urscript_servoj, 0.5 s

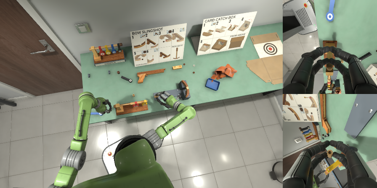R joints 83 -19 65 36 102 -123 134, 331 -501 971, 82 32 -47, -53 10 -84, 0, tips 18 -6 146, 18 7 146, -18 14 146, -18 -14 146. L joints -38 -5 60 52 59 -127 -111, 413 -139 1002, -8 -24 -97, 95 -30 0, 0, tips 19 6 146, 18 -7 146, -18 -8 146, -18 5 146. Torso joints 839. Base. Camera 120 -241 2052, 25 -14 -96, -47 -88 0
servoj([1.4557, -0.3396, 1.1279, 0.6319, 1.7770, -2.1385, 2.3398]) # right
rq_move(255) # right
set_thumb([0.018, -0.006, 0.146]) # right
set_index([0.018, 0.007, 0.146]) # right
set_middle([-0.018, 0.014, 0.146]) # right
set_ring([-0.018, -0.014, 0.146]) # right
servoj([-0.6603, -0.0890, 1.0485, 0.9098, 1.0355, -2.2164, -1.9416]) # left
rq_move(255) # left
set_thumb([0.019, 0.006, 0.146]) # left
set_index([0.018, -0.007, 0.146]) # left
set_middle([-0.018, -0.008, 0.146]) # left
set_ring([-0.018, 0.005, 0.146]) # left
set_torso([0.839])
set_base([0.000, 0.000, 0.0000])

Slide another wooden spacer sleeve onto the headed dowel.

servoj([1.4761, -0.4234, 1.1951, 0.5819, 1.9222, -2.2590, 2.4179]) # right
set_thumb([0.018, -0.004, 0.145]) # right
set_index([0.018, 0.002, 0.145]) # right
set_middle([-0.018, 0.010, 0.145]) # right
set_ring([-0.018, -0.010, 0.145]) # right
servoj([-0.6621, -0.0861, 1.0468, 0.9080, 1.0337, -2.2153, -1.9410]) # left
set_thumb([0.019, 0.003, 0.145]) # left
set_index([0.018, -0.004, 0.144]) # left
set_middle([-0.018, -0.005, 0.144]) # left
set_ring([-0.018, 0.001, 0.145]) # left
set_base([0.000, 0.000, 0.0002])
